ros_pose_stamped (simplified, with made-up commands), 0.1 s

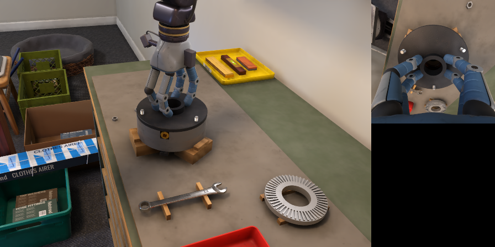R 822 210 116, 0 0 -100, 87 50 0, 42, tips 18 -29 147, 18 29 147, -18 30 147, -18 -30 147. Base. Camera 617 -377 483, 31 77 -56, 94 -35 4
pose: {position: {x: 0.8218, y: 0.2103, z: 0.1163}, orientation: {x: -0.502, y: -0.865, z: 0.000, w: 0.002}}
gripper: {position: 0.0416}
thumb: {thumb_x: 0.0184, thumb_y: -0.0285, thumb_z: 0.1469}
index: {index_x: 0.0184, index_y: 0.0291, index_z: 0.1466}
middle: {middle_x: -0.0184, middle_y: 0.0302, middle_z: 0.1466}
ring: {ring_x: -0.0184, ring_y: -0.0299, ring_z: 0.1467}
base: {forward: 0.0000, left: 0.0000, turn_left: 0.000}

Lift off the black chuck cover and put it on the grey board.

pose: {position: {x: 0.8217, y: 0.2103, z: 0.1162}, orientation: {x: -0.502, y: -0.865, z: 0.000, w: 0.002}}
gripper: {position: 0.0200}
thumb: {thumb_x: 0.0184, thumb_y: -0.0034, thumb_z: 0.1378}
index: {index_x: 0.0184, index_y: -0.0059, index_z: 0.1324}
middle: {middle_x: -0.0184, middle_y: -0.0060, middle_z: 0.1324}
ring: {ring_x: -0.0184, ring_y: 0.0066, ring_z: 0.1325}
